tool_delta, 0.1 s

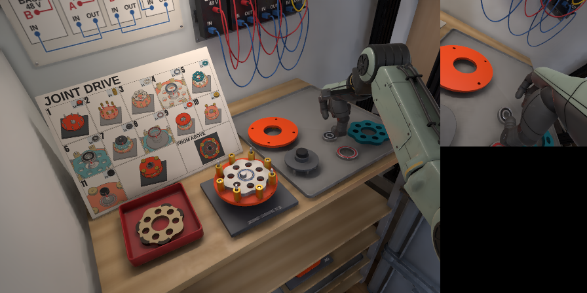R 254 458 631, 0 100 3, -7 -3 100, 28, tips 22 23 129, 22 89 130, 8 53 89, -13 49 80. Base. Camera 504, -7 62 78, 99 11 0

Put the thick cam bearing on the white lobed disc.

R500498522500500501501t500500500m500500500r500500500 B500500500
